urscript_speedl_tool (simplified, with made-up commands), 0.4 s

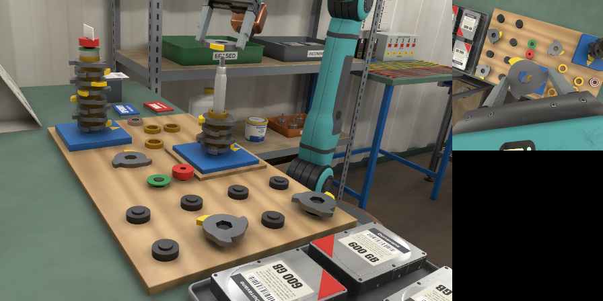R -2 113 862, -21 89 -40, -89 0 46, 81. Camera 1255, 3 38 93, 100 -8 0

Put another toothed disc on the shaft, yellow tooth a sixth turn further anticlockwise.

speedl(in_tool([-0.025, 0.008, -0.001, 0.00, 0.00, 0.00]), a=5)
rq_move(100)
